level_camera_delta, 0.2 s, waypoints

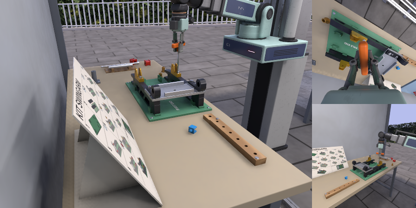R 98 230 1091, -1 100 -1, 74 0 -67, 16. Base. Camera 1237, -1 43 91, 100 3 0

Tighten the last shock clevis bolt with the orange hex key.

R500493500500491500485 B500500500
